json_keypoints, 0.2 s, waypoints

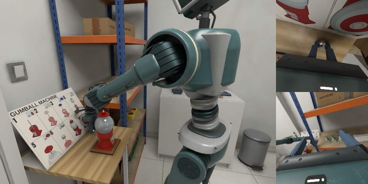R 345 -318 524, 75 66 -7, 66 -75 -1, 110. L 572 213 20, 0 -1 -100, 50 -86 1, 26. Base. Camera -194 625 526, 64 -71 -30, -74 -67 0
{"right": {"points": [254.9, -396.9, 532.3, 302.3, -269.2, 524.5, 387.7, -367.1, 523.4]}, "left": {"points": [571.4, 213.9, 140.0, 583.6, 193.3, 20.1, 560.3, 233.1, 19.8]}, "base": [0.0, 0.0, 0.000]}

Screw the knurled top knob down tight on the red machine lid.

{"right": {"points": [254.7, -396.8, 532.4, 302.1, -269.1, 524.6, 387.5, -367.0, 523.5]}, "left": {"points": [570.9, 214.7, 163.0, 576.6, 205.5, 43.1, 566.3, 222.7, 42.9]}}
